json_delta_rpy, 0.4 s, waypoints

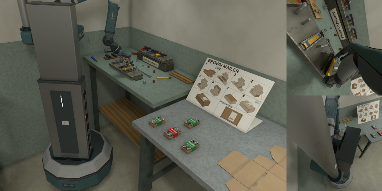R 120 -400 912, -33 -27 -90, 64 -77 -1, 43, tips 15 8 124, 15 88 125, 6 45 62. Base. Camera -1365 -533 1536, 87 1 -50, 3 -100 4

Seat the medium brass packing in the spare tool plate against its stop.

{"arm": {"position": {"x": -1.0, "y": 0.5, "z": -9.0}, "grip": 0.29, "thumb": {"thumb_x": 0.1, "thumb_y": 14.1, "thumb_z": 0.0}, "index": {"index_x": 0.7, "index_y": -13.6, "index_z": -0.2}, "middle": {"middle_x": 0.0, "middle_y": 0.0, "middle_z": -0.1}}}
